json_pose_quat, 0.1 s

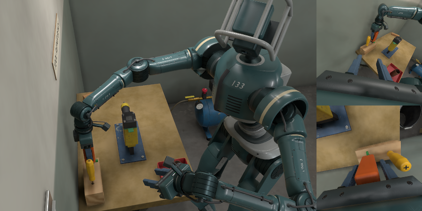R 631 -178 169, -1 0 -100, 23 97 -1, 62. L 517 187 333, 34 -80 -49, -92 -40 1, 44. Base. Camera 808 826 1147, -35 -71 -61, -89 45 -1
{"right": {"position": [0.631, -0.178, 0.169], "rotation": [0.003, -0.117, -0.993, 0.002], "gripper": 0.062}, "left": {"position": [0.517, 0.187, 0.333], "rotation": [0.281, 0.721, -0.472, 0.422], "gripper": 0.044}, "base": [0.000, 0.000, 0.000]}

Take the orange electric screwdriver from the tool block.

{"right": {"position": [0.631, -0.178, 0.165]}, "left": {"position": [0.517, 0.188, 0.333]}}
